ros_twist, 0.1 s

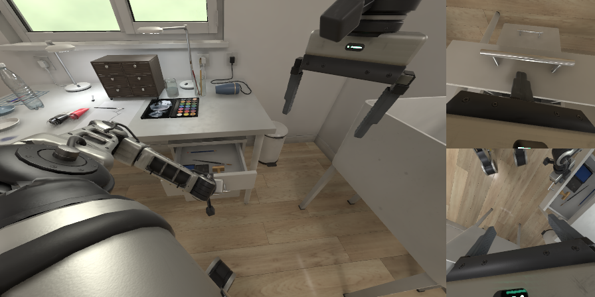R 398 66 473, 0 0 -100, 0 100 0, 110. L 366 331 63, 51 36 -78, -57 82 0, 0. Camera 105 53 609, 58 47 -67, 63 -78 0

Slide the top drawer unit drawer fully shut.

right_twist: {linear: {x: 0.000, y: 0.000, z: 0.000}, angular: {x: 0.00, y: 0.00, z: 0.00}}
right_gripper: {position: 0.110}
left_twist: {linear: {x: 0.135, y: 0.134, z: -0.006}, angular: {x: 0.19, y: -0.27, z: -0.34}}
left_gripper: {position: 0.000}
